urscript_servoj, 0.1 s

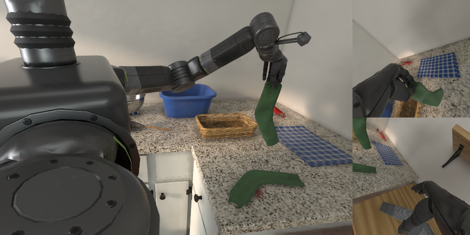R joints 75 67 -69 110 -116 56 -149, 518 -279 192, 17 5 -98, 94 28 18, 96, tips 15 -12 123, 21 106 124, 4 106 125, -13 107 122, -28 104 102. L joints 83 20 -52 77 31 -99 52, 638 169 313, 14 5 -99, -93 -32 -15, 0, tips 16 -43 122, 21 -58 125, 4 -57 124, -12 -54 122, -28 -56 109. Torso joints 379. Base. Camera 51 -302 471, 35 84 -41, 92 -38 1
servoj([1.3025, 1.1657, -1.2034, 1.9232, -2.0193, 0.9820, -2.6075]) # right
rq_move(0) # right
set_thumb([0.015, -0.012, 0.123]) # right
set_index([0.021, 0.106, 0.124]) # right
set_middle([0.004, 0.106, 0.125]) # right
set_ring([-0.013, 0.107, 0.122]) # right
set_little([-0.028, 0.104, 0.102]) # right
servoj([1.4546, 0.3550, -0.9000, 1.3363, 0.5402, -1.7260, 0.9092]) # left
rq_move(255) # left
set_thumb([0.016, -0.043, 0.122]) # left
set_index([0.021, -0.058, 0.125]) # left
set_middle([0.004, -0.057, 0.124]) # left
set_ring([-0.012, -0.054, 0.122]) # left
set_little([-0.028, -0.056, 0.109]) # left
set_torso([0.379])
set_base([0.000, 0.000, 0.0000])

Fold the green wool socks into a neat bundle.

servoj([1.3016, 1.1657, -1.2037, 1.9232, -2.0196, 0.9808, -2.6073]) # right
servoj([1.4663, 0.2952, -0.9124, 1.2816, 0.5592, -1.6216, 0.8421]) # left
set_thumb([0.016, -0.049, 0.120]) # left
set_index([0.021, -0.051, 0.123]) # left
set_middle([0.004, -0.056, 0.124]) # left
set_base([0.000, 0.000, 0.0001])
